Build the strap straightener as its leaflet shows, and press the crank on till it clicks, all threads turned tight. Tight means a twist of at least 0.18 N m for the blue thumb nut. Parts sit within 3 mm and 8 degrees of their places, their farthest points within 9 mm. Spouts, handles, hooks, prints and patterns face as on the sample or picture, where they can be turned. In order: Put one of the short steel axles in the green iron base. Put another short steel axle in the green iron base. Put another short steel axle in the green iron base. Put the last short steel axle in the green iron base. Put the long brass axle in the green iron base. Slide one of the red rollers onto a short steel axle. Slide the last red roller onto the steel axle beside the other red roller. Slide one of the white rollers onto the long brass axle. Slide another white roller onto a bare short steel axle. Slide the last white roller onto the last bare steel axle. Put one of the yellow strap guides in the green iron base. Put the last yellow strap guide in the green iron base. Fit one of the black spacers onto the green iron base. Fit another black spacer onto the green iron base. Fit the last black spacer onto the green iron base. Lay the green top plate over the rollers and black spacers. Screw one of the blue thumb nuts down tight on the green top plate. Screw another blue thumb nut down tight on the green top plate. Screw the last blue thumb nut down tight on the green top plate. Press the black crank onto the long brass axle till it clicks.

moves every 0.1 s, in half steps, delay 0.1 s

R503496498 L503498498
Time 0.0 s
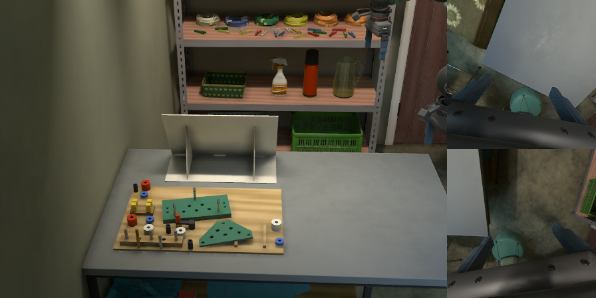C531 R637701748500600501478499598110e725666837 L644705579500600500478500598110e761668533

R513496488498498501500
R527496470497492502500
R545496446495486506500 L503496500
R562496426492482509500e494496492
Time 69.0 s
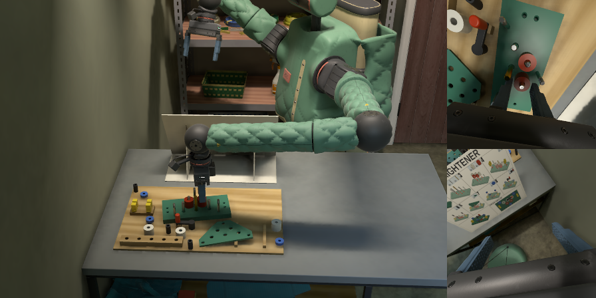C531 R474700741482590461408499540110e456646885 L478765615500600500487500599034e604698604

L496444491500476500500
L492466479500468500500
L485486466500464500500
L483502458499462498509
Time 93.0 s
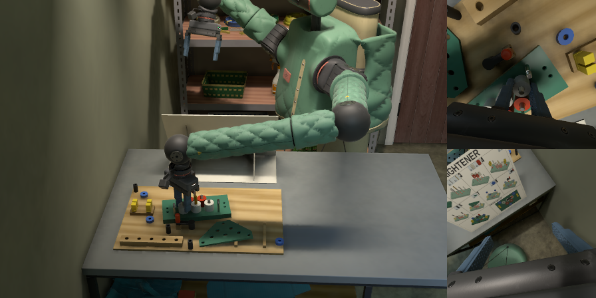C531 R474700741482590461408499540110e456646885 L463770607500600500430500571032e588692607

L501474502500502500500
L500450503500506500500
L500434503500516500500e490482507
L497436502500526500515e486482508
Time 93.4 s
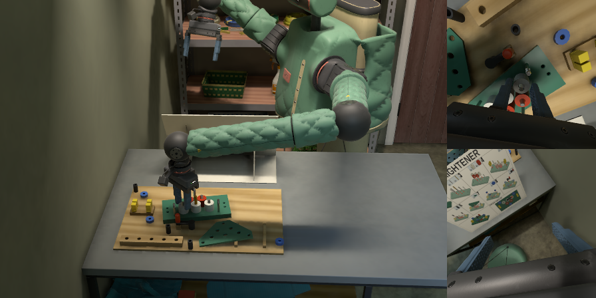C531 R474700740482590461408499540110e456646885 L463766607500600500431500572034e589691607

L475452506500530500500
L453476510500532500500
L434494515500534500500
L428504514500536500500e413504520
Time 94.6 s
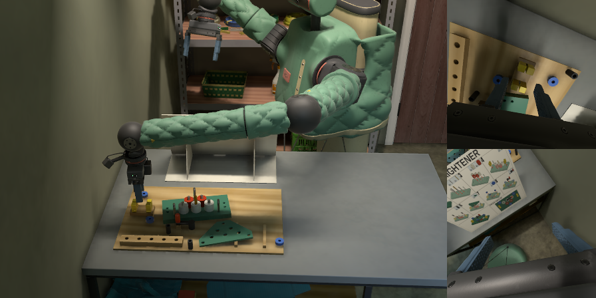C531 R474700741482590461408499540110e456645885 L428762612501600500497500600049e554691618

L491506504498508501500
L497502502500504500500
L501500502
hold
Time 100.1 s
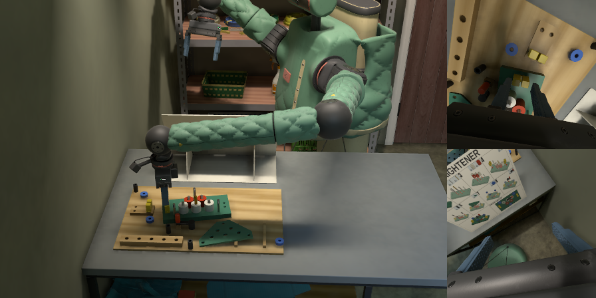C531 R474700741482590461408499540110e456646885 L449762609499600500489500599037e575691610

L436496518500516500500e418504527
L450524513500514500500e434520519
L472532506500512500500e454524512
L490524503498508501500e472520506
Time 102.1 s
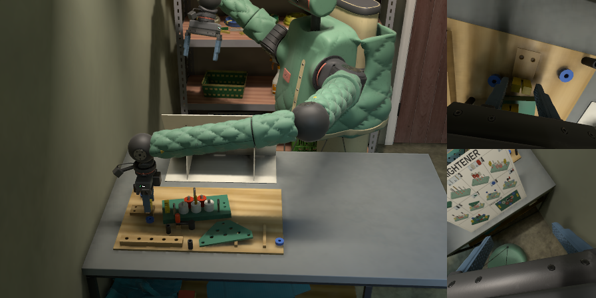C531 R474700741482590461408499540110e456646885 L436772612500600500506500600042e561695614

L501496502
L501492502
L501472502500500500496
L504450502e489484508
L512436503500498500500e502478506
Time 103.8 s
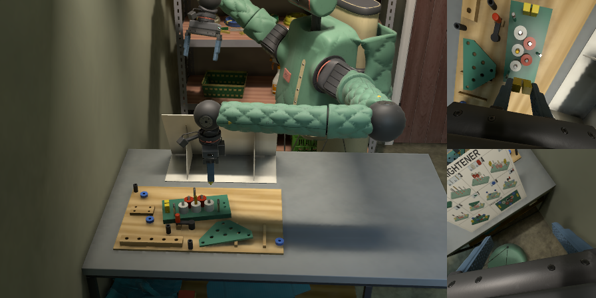C531 R474700741482590461408499540110e456646885 L490745615499600500493500600033e619693605

L525548504500496497500
L507576502500496497500
L501586502500494500500e491522494
L502568503
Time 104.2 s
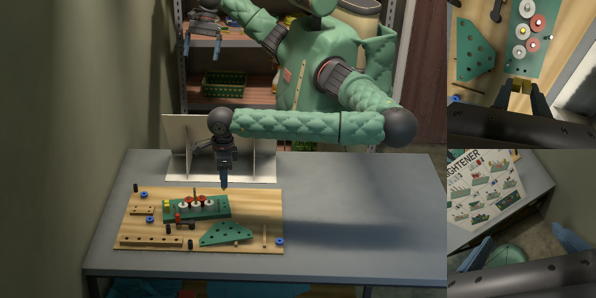C531 R474700741482590461408499540110e456646885 L496757615501600500489500599033e621699604

L502538503
L502516503500498500500
L501508502
hold
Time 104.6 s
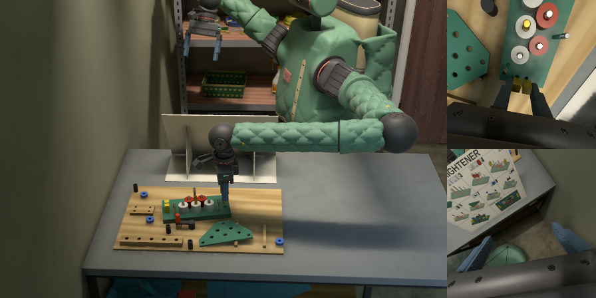C531 R474700741482590461408499540110e456646885 L496766615500600500487500599033e621700603

hold
hold
L501500504
L501506504498502501500
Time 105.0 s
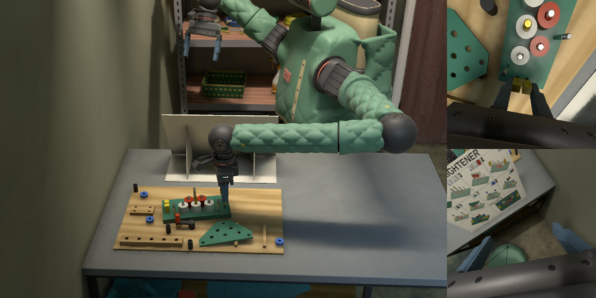C531 R474700741482590461408499540110e456646885 L496766615500600500487500599033e621700603

L501512502
L501516502
L501514502
L501510502
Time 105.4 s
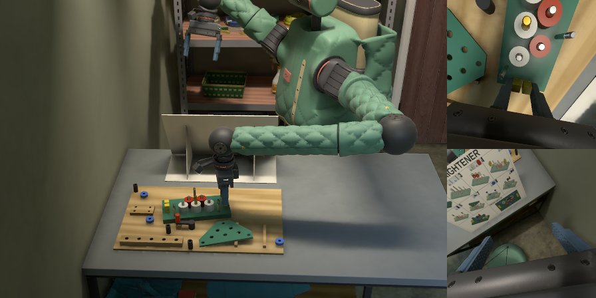C531 R474700741482590461408499540110e456646885 L496769615500600500488500599033e621701603

hold
hold
L501498502500500500510
L501498502500500500504
L501494502
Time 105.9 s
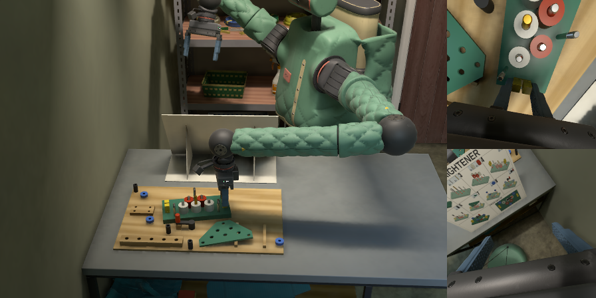C531 R474700741482590461408499540110e456646885 L496770615500600500488500599034e621702603

L501472504
L501448504500502500500e490482503
L500428503500508500500e491474504
L499426498500514500492
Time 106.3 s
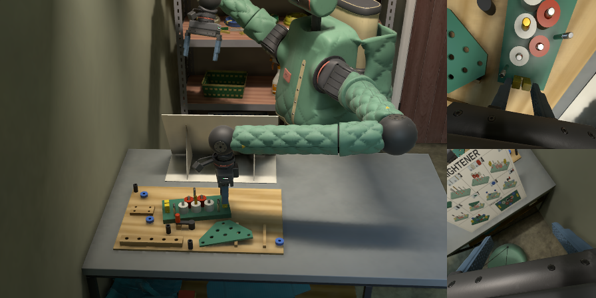C531 R474700740482590461408499540110e456646885 L496766615500600500488500599037e622701603

L489446478500518500500
L475474454500518500500
L460498427499520498500
L452512413499524498500e440492500
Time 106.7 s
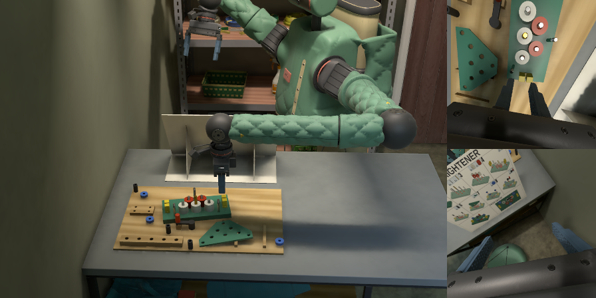C531 R474700741482590461408499540110e456646885 L493755610500600500500500600029e620697604

L448518404500526500500e433494500
L448518404498526501500e428496501
L449520406498526501500e424502502
L448520404498526501500e418504504
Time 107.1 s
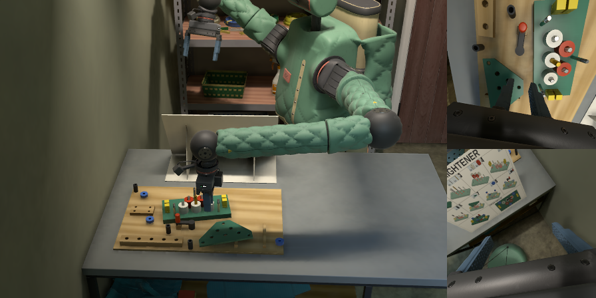C531 R474700741482590461408499540110e456646885 L481760589500600501520499598029e605696604

L453522410498524501500
L459520426498520501500
L473518450498516501500
L486514475498510501500
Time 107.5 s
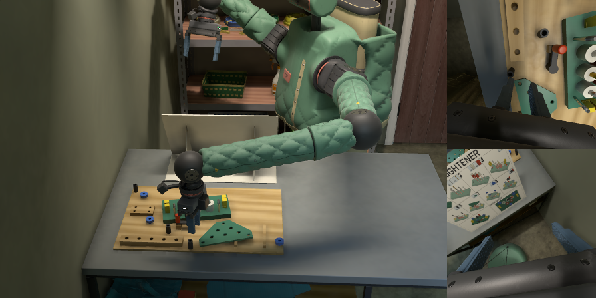C531 R474700741482590461408499540110e456646885 L473764572500600501534499594029e595698605

L497510492
L500504497498502501500
hold
L501498502
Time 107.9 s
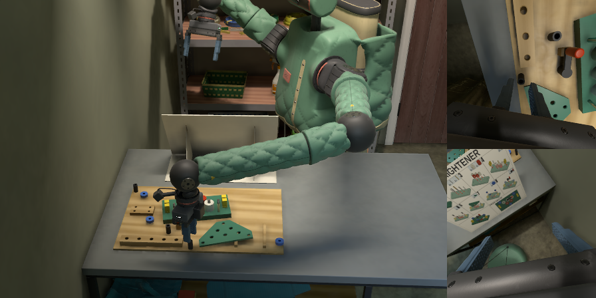C531 R474700741482590461408499540110e456646886 L471767569500600501539499592029e592699605

hold
hold
L501510502
L500522503
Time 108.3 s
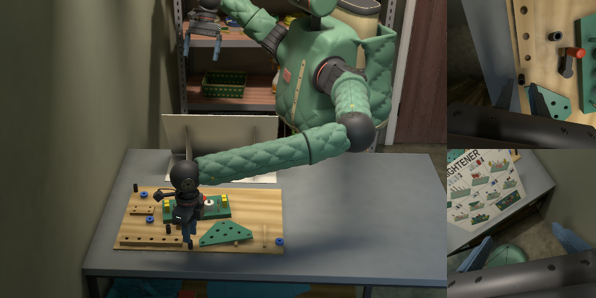C531 R474700741482590461408499540110e456646886 L471767569500600500539500592029e592699605

L501526504
L501518504
L501508502e482500503
L501502502e482500503
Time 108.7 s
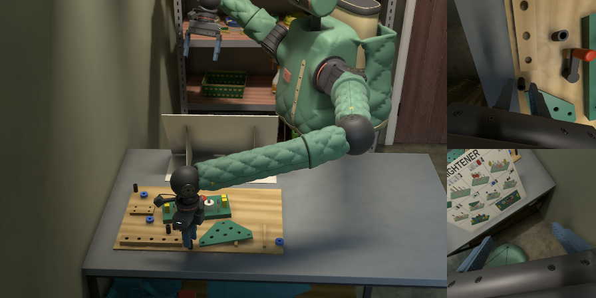C531 R474700740482590461408499540110e456646885 L471773569500600500539500592029e592701604

hold
hold
hold
L501496502500500500482
hold
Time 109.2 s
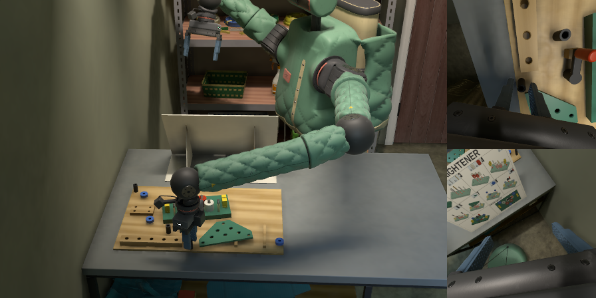C531 R474700741482590461408499540110e456646886 L471774569500600500539500592029e592701604

hold
hold
hold
hold
L501486504
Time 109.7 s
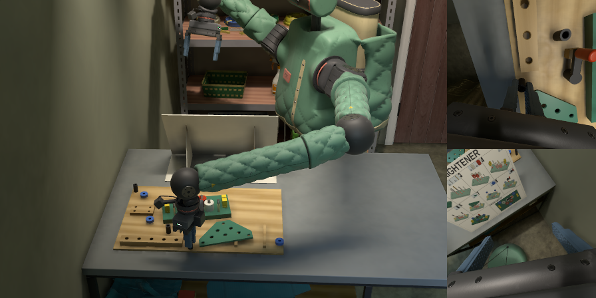C531 R474700741482590461408499540110e456646886 L471774569500600500539500592014e592701604

L502468506498502501500
L510452520498504501500
L525446544499506498500
L539450568500508497500e537484500
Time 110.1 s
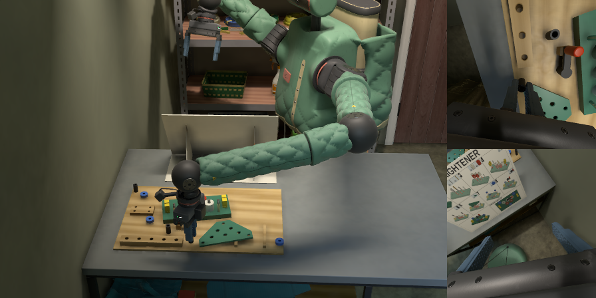C531 R474700741482590461408499540110e456646886 L472767571499600500540501592014e594700604

L549454588502508499500e549486498
L553458598500508500500e553492498
L553460598500508500500e552498499
L551462594502508499500e544500499
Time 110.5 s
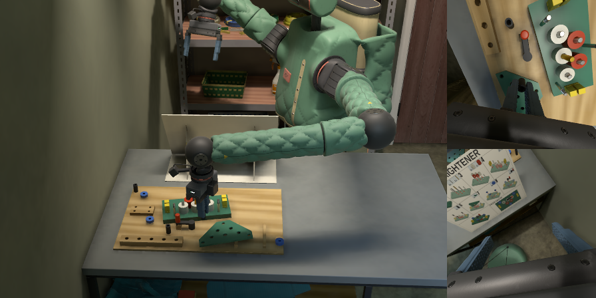C531 R474700741482590461408499540110e456646886 L483758591499600499546501589014e609696604

L546470588502508499500e537502500
L536480568502506499500e523500500
L524494545
L514502525502502499500
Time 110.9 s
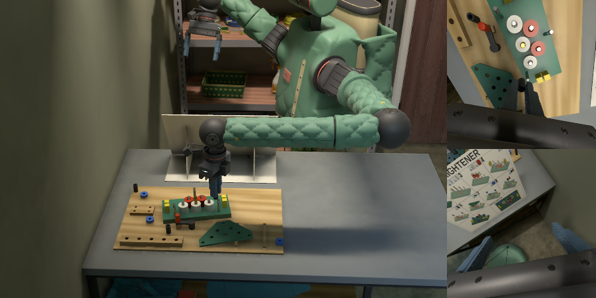C531 R474700741482590461408499540110e456646885 L490754604500600499550501587014e616697604

L507504512
L504502505
hold
hold
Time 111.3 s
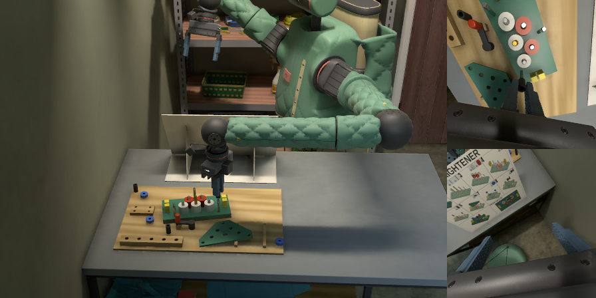C531 R474700740482590461408499540110e456646885 L491755606500600500550500586014e618697604

hold
L500502503
L500508503
L501514502
L501518502
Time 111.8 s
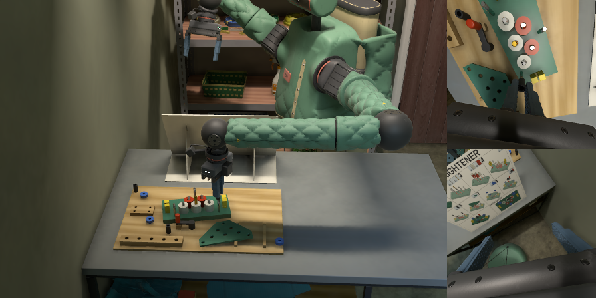C531 R474700741482590461408499540110e456646885 L491757606500600500550500586014e618698604

L501526502
L502536503
L502542503
L501538502
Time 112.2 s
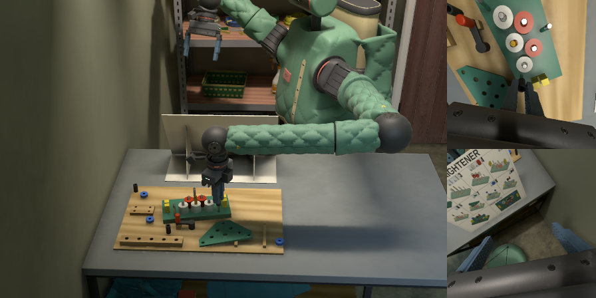C531 R474700741482590461408499540110e456646885 L491765606500600500550500586014e618701603

L501528502e489504498
L500516503e487498500
L500504503
hold
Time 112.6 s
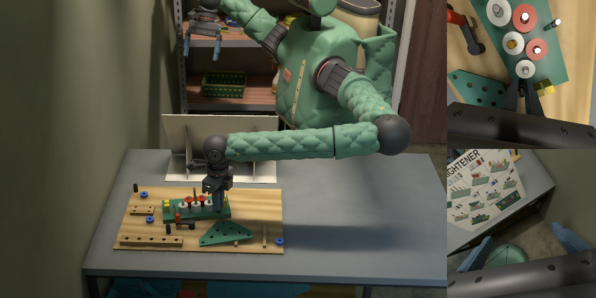C531 R474700741482590461408499540110e456646885 L491769606500600500550500586014e617701603

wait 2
L501498502500500500510
L501498502500500500504
L501484502
L502460503
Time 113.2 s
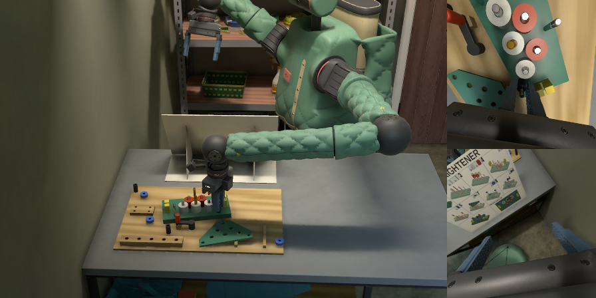C531 R474700741482590461408499540110e456646885 L491770606500600500550500586024e617701603

L498442501500498500500
L493438500500496500500
L472452489500488500500e461474504
L441472472498478501500e429472506
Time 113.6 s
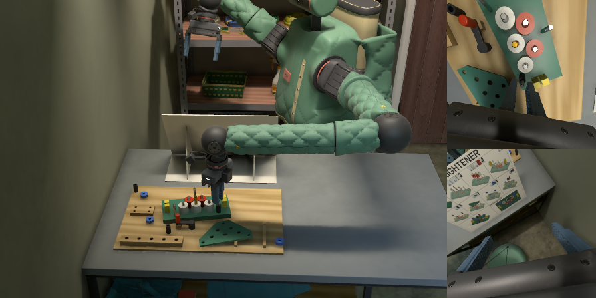C531 R474700741482590461408499540110e456646886 L490759605500600500548500587018e615698604

L414492459498470501511e400474507
L402506453500466500500e387482509
L398508451500466500500e380490513
L397510449498464501500e376494518
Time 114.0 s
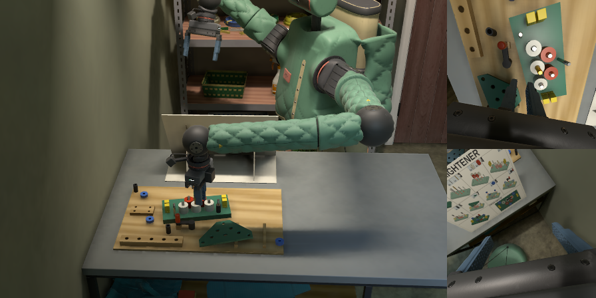C531 R474700741482590461408499540110e456646885 L475758598500600500532500595024e602694605

L409514455498466501500e387502519
L425520464498470501500e399510518
L449526476498478501500e425516514
L477528490498486501500
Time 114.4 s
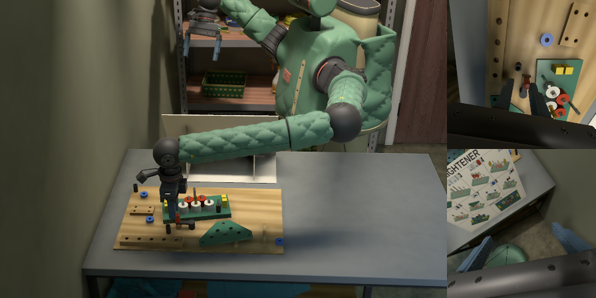C531 R474700741482590461408499540110e456646885 L456762588500600501508499600029e581693608

L496522498498492501500
L502510503498494501500
L502502503
hold
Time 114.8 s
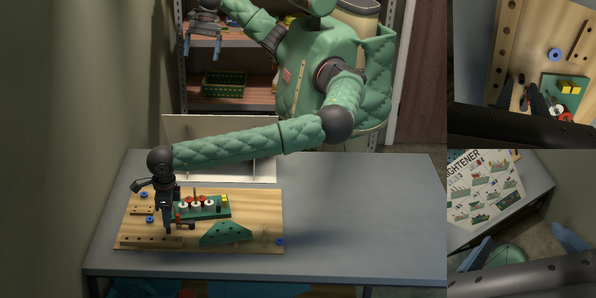C531 R474700741482590461408499540110e456646885 L453767586500600500500500600029e577695609

hold
hold
hold
L501510502
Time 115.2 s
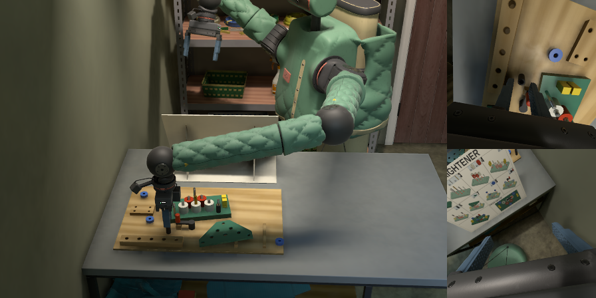C531 R474700741482590461408499540110e456646885 L453767586500600500500500600029e577695609

L501524502
L501526502
L500518503
L500508503
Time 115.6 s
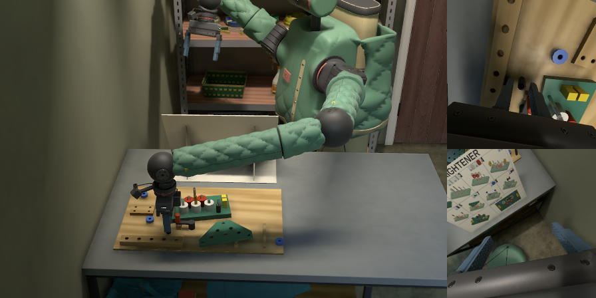C531 R474700740482590461408499540110e456646885 L453773586500600500500500600029e577698608

L502502503
L502498503
L501498502500500500482
hold
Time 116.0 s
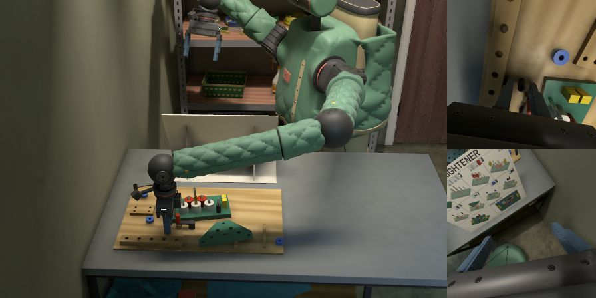C531 R474700741482590461408499540110e456646885 L453773586500600500500500600029e577698608

L501496502
hold
L502490503
L502470503500498500500e482490506
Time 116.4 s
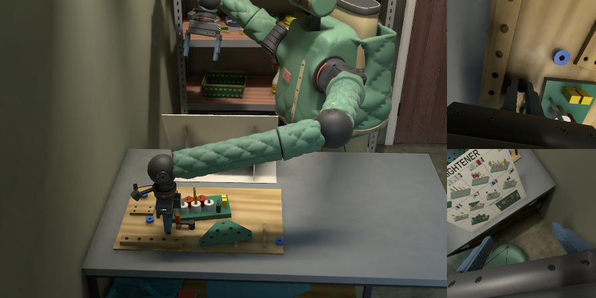C531 R474700741482590461408499540110e456646885 L453773586500600500500500600014e577698608

L501446504500494500500e486480508
L503426518500490500500e492474509
L508422534500490500500e500474507
L516428558500488500500e509472506
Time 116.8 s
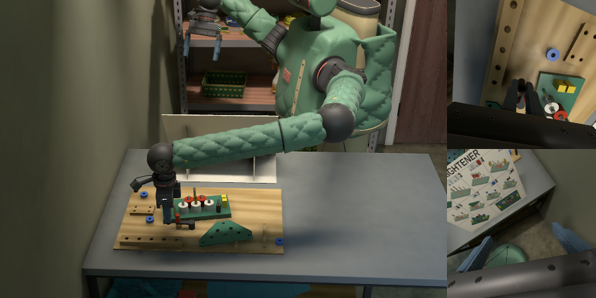C531 R474700741482590461408499540110e456646885 L453763588500600500495500600014e578694609

L520440573500488500500
L517468562500492500500
L510490540500494500500
L506506518
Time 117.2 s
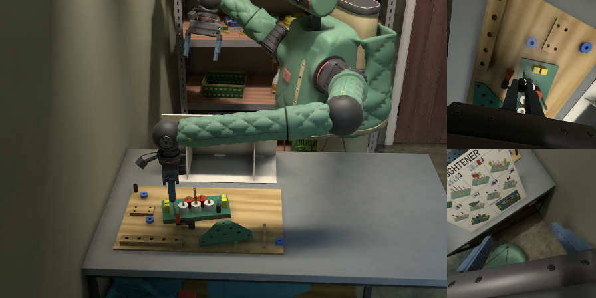C531 R474700741482590461408499540110e456646885 L457754600499600500489500599014e583688609

L503506508
hold
hold
hold
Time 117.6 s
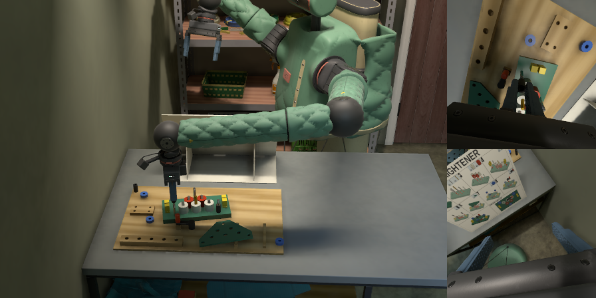C531 R474700741482590461408499540110e456646885 L457755602500600500487500599014e584689609

L500500503
L500508503
L501514502
L501518502
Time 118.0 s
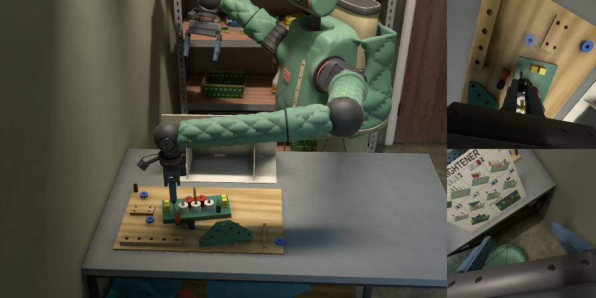C531 R474700741482590461408499540110e456646885 L457757602500600500487500599014e583689609

L501526502
L501536504e480514500
L501540502
L501538502
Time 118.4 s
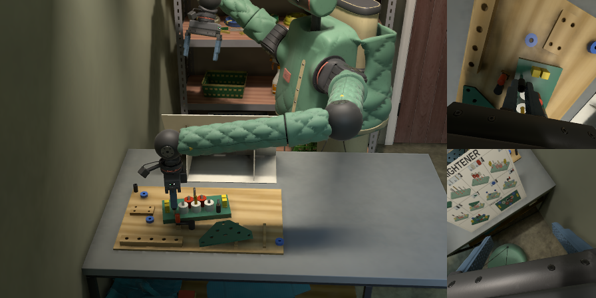C531 R474700741482590461408499540110e456646885 L457764602500600500487500599014e583691608

L501530502
L500516503
L501504504
L502498503
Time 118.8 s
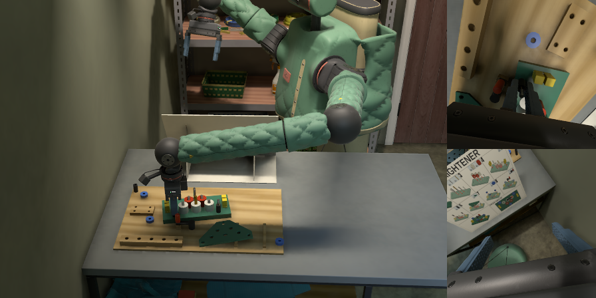C531 R474700741482590461408499540110e456646885 L457769602500600500487500599014e582694608

hold
hold
L501498502500500500510
L500498503500500500503
L500494503
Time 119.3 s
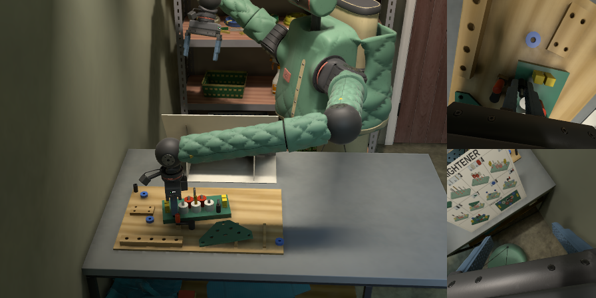C531 R474700741482590461408499540110e456646885 L457769602500600500487500599014e583694607

L501472502
L501450502e488484507
L501436504500502500500e484478509
L494438512500506500500e480480510
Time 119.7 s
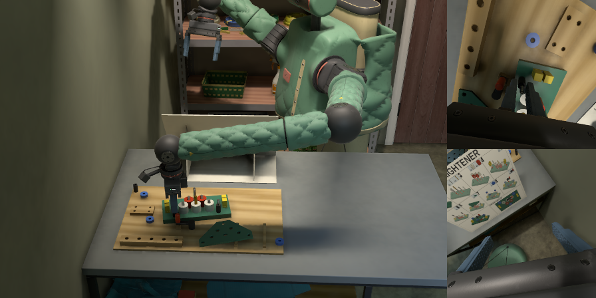C531 R474700740482590461408499540110e456646885 L457765601500600500487500599017e583692608

L477460530499512498500
L454480549499518498512
L439502568500524500500e421500522
L429512578500528500500e415502526
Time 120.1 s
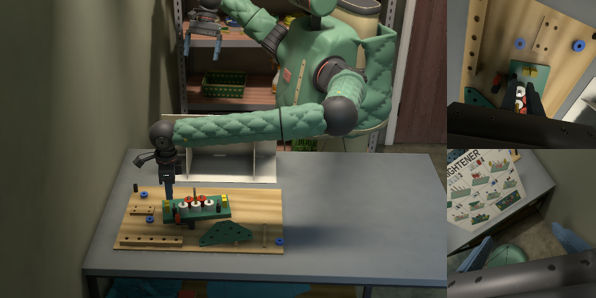C531 R474700741482590461408499540110e456646885 L450757608500600500497500600029e575688611

L425516584500530500500e406506531
L427514582500530500500e410508533
L428514581500528503500e412512533
L428516584500528503500e408516537
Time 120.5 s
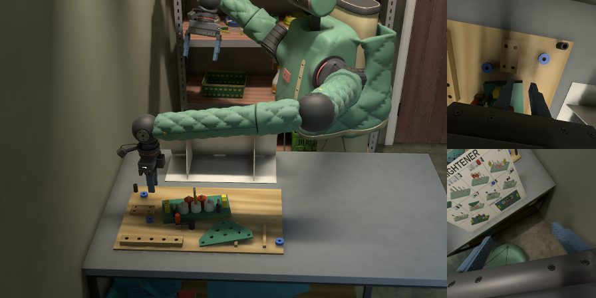C531 R474700741482590461408499540110e456645885 L435761625500600500519500598029e559688617

L435516574500526500500e415520536
L445518564500524500500e424518535
L464516542500516500500
L481512524500508500500
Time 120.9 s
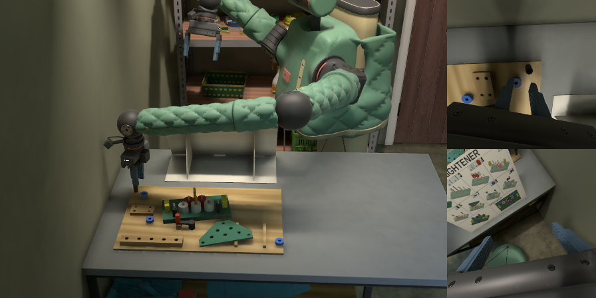C531 R474700741482590461408499540110e456645885 L423765638500600500534500594029e548690622

L494508509500504500500
L500504503
hold
hold
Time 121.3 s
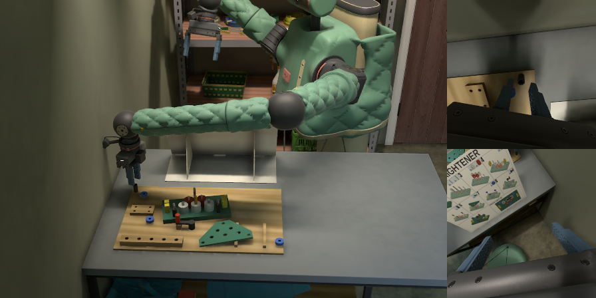C531 R474700741482590461408499540110e456645885 L420767641500600500538500592029e545691623

hold
hold
hold
L503498500
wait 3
L501510502
L501524502
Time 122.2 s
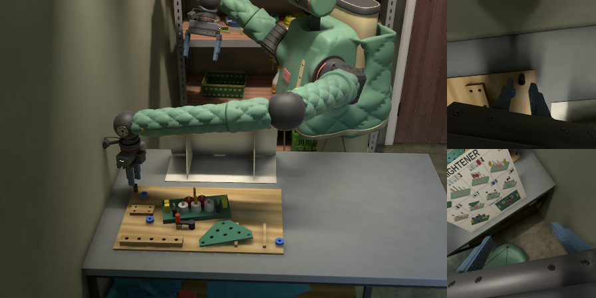C531 R474700741482590461408499540110e456645885 L420768640500600500538500592029e545692623

L501528502
L501518502
L503510500
L503504500
